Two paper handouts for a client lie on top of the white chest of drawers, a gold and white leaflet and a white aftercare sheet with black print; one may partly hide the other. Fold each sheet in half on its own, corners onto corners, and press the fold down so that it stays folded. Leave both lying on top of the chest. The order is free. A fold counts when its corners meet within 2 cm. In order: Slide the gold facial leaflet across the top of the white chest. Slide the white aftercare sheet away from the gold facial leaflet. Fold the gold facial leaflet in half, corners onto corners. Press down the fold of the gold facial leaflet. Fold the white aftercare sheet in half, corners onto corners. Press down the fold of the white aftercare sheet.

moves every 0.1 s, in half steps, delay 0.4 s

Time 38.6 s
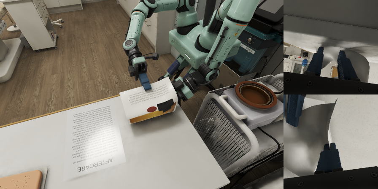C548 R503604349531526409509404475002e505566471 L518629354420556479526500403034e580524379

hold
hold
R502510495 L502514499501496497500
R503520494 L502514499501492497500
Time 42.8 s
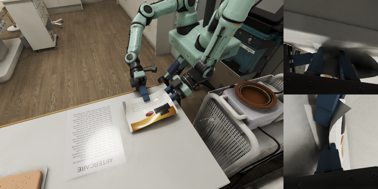C548 R502627356529533410510405469002e502577474 L517629356422555470536500407033e578524380

R499520503
L501512506
L503504505
L505496506
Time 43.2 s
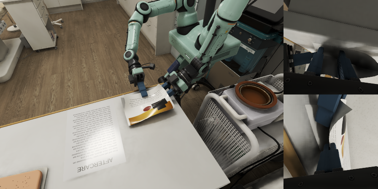C548 R499628362529533410510405469002e498577480 L515629362423556469537500407033e575523381

L523494510504502491500
L543490513504502486500
L558488515507504478500
L560482516510504472526
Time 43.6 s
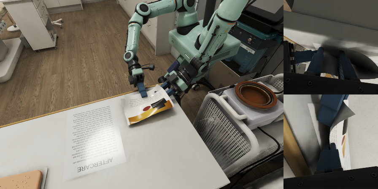C548 R499629362530532410510405470002e498578480 L514629363423556470536500407033e575523381

L554468512513506468500
L546456505512506467540
L530452498508504473534
L514458493504500482500
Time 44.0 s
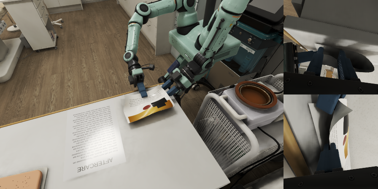C548 R499629362530532410510405470002e498578480 L521628365427562472535500406034e579518385

L503474494
hold
L500498500
hold
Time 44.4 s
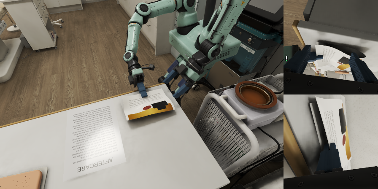C548 R499629362530532410510405470002e498578480 L529621367439576479532500405094e588507397

hold
hold
L498500496499502498500
L496502488495504496500
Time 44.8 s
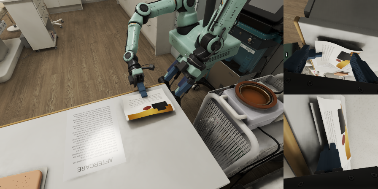C548 R499629362530532410510405470002e498578480 L530617366442579480532500405094e590505401

L494502476488508490500
L491502462481514485500
L488500447475520477500
L487498437471524470500
L483494430468528465500
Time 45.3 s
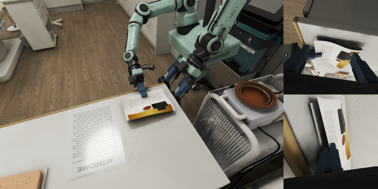C548 R499629362530532410510405470002e498578480 L529617365443579479531498405094e590505401

L480488427468532460500
L475484427469536458500
L475476432474540455500
L474472441480544454500
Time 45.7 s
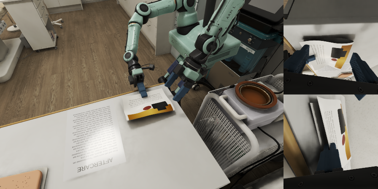C548 R499629362530532410510405470002e498578480 L528617356452583473517479404094e588506399

L471466454485548454500
L469464467492550455500
L470462482498552458500
L470460495506554461500
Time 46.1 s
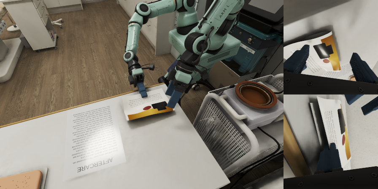C548 R499629362530532410510405470002e498578480 L523614342470590467483461409094e585510394

L472458508512554467500
L473458517516554471500
L476458524519552476500
L480460526520548483500
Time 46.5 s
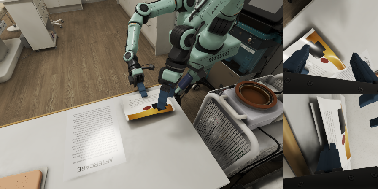C548 R499629362530532410510405470002e498578480 L518607338485595473447469421094e581514389

L484464526520542487500
L487470523518536491500
L490476519514528493500
L491482514510520497500
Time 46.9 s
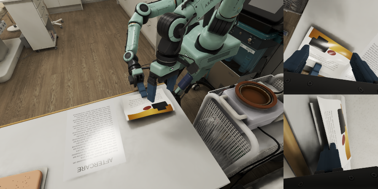C548 R499629362530532410510405470002e498578480 L514600341493599485423485438094e578517387

L496490509506512499500
hold
hold
hold
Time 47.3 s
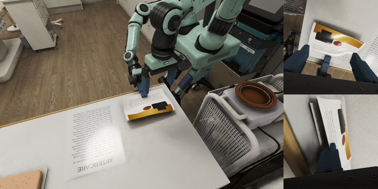C548 R499629362530532410510405470002e498578480 L512595345497600497411495455094e576519385

L489532488501504497500
L479564477500510496500
L473590469502514495500
L473594469502516495500
L480596474501512497500
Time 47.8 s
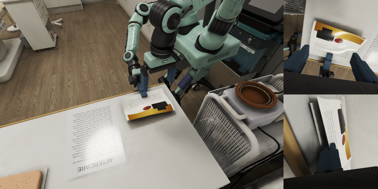C548 R499629362530532410510405470002e498578480 L511594346496600499409496458094e576519385

L484596483499508498500
L493586490
L495574496
L501558493
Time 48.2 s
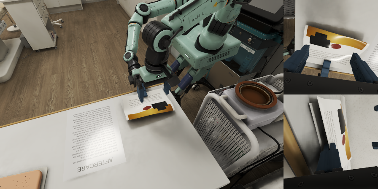C548 R499629362530532410510405470002e498578480 L507607341499600500406500465094e570529379

L503548489
L507538478
L508530473
L509522470
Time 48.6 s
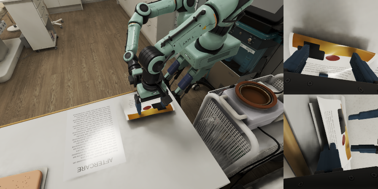C548 R499629362530532410510405470002e498578480 L506622339500600500405500468094e566537375

L508518476
L505524484
L503528492
L502524495
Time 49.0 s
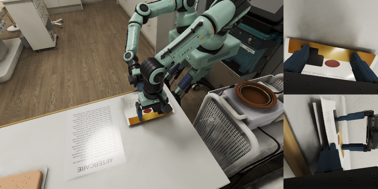C548 R499629362530532410511405470002e498578480 L506630335500600500405500468094e565542372

hold
hold
hold
hold
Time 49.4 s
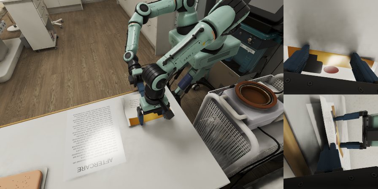C548 R499629362530532410510405470002e498578480 L507632333500600500405500468094e565544371

L502514495
L502504495
L502496495
L503488496
L502480499
L497474504
L495470507
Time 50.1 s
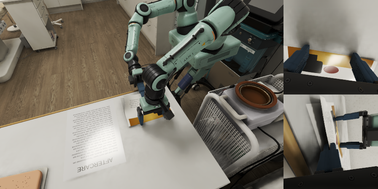C548 R499629362530532410510405470002e498578480 L507632333500600500405500468094e565544371

L494466510
L496462514
L494458519
L486458537495500498500
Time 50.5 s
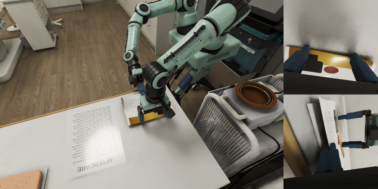C548 R499629362530532410510405470002e498578480 L508629333500600500405500468094e565542372

L477466559489500497500
L469484582484500495500
L469506591481500494500
L472528585481500494500
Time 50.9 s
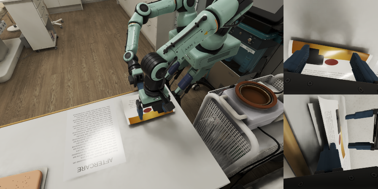C548 R499629362530532410510405470002e498578480 L507622335500600500405500468094e566538374

L479544568483500493500
L487550543
L491550525
L497542511
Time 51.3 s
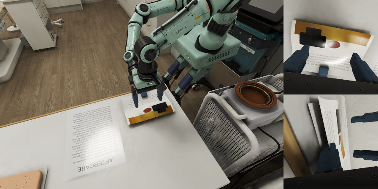C548 R499629362530532410510405470002e498578480 L502619348503600491405500468094e564531380

R500510500503500501510 L497532506
R500506500503500501506 L499526503
R499506503 L500526500
R501498502502500499507
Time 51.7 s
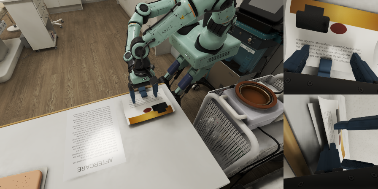C548 R499629362530532410510405470002e498578480 L499627357506598484405500468094e558531383

R499496503
R496498514
R491500530
R483498550
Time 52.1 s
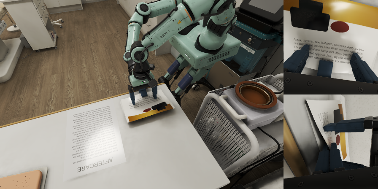C548 R499629362530532410511405470006e498578480 L499630358506598484405501468094e557533383

R476492567503498501511 L502514495
R472478580
R470474586
R479474563
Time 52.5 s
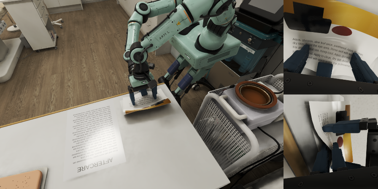C548 R499628363530531410510405470013e497577482 L498631359507599485405502468094e556534382

R492486531502500499500
hold
hold
hold
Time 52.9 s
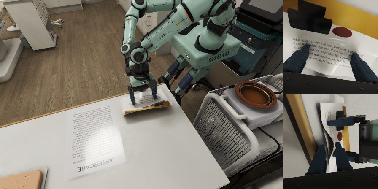C548 R494625377530532410511405470024e492572494 L498631359507599485405501468094e556534382

L502518495
L503522492
L509522475
L519522454
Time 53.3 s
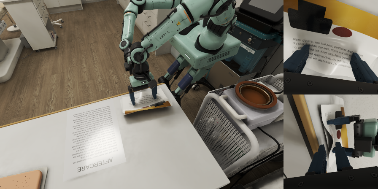C548 R493623381530533410510405469024e491570498 L498631359507599485405501468094e556534382

L533522422
L544522398
L550522384
L550522381
L552522380
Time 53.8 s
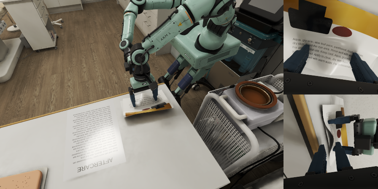C548 R493623381530532410510405469024e491570498 L500631355506599485405501468094e557534382

L554522379
L552522380
L552522380
L551522383
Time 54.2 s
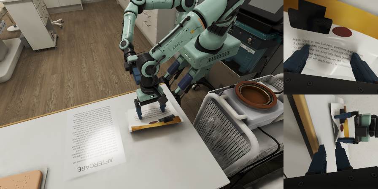C548 R493623381530532410510405469024e491570498 L507631337506599485405501468094e561537377

L552522384
L545522402
L535522421
L521518450
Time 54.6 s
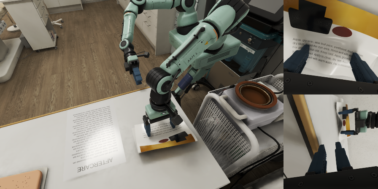C548 R493623381530532410510405469024e491570498 L515631318506599485405501467094e564544371

L513512473
L507506487
L504500491
L503494494
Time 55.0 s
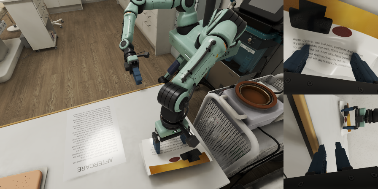C548 R493623381530532410510405469024e491570498 L522631303506599485405501467094e565553367

L503488496
L499480498
L500474500
L498464501
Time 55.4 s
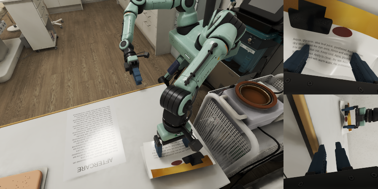C548 R493623380530533410510405469024e491570498 L523631301506599485405501468094e565555366

L500450500
L493426504498496501500
L489406508499490503500
L481396512499484503500
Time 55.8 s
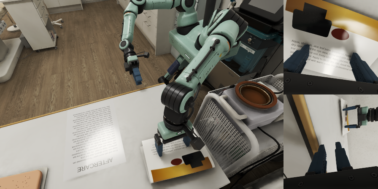C548 R493623380530533410510405469024e491570498 L523628301506599484405500468094e566553367

L481404515499482503500
L486436512499486503500
L494470505
L500492500
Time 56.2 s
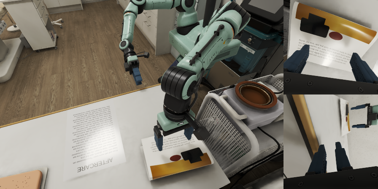C548 R493623380530533410510405469024e491570498 L522614301505598483407499464094e566548368

hold
hold
L491528534513508502500
L482554566523514506500
